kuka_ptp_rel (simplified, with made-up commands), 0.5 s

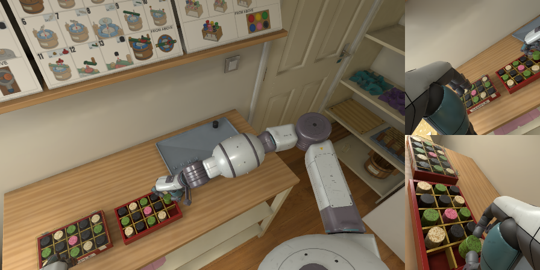R joints 141 28 -108 114 68 -47 54, 683 119 71, 3 3 -100, 71 71 5, 15, tips 24 33 133, 26 82 136, 9 55 82. L joints 98 114 -28 132 108 -77 30, 425 450 331, 0 -1 -100, -100 -1 0, 119, tips 21 14 152, 30 -130 154, 6 -130 154. Torso joints 323. Base. Camera 199 222 1024, 58 -32 -75, -47 -88 1

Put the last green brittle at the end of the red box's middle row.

R: PTP_REL {A1 -0.94, A2 0.08, A3 -0.23, A4 0.06, A5 -1.31, A6 0.19, A7 0.46}
R: GRIP(0.1)
L: PTP_REL {A1 -0.11, A2 -0.09, A3 0.14, A4 0.00, A5 -0.05, A6 -0.06, A7 0.09}
